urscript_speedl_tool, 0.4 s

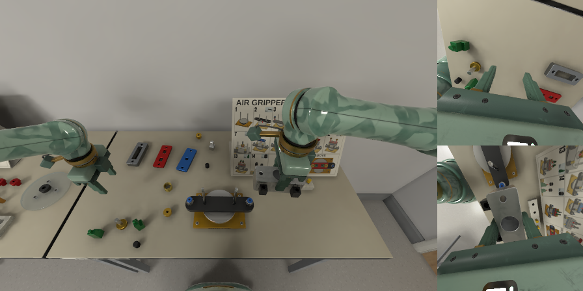R 156 385 237, 0 100 0, 9 0 100, 48. L -361 491 286, 0 100 1, 0 -1 100, 59. Base. Head 0 48. Camera 593, 0 74 67, 100 0 0

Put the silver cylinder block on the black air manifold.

speedl(in_tool([0.228, -0.028, -0.049, 0.00, 0.01, -0.14]), a=5) # right
rq_move(168) # right
speedl(in_tool([0.000, 0.000, 0.000, 0.00, 0.00, 0.00]), a=5) # left
rq_move(119) # left
set_base([0.000, 0.000, 0.000])
set_head([0.00, 0.00])
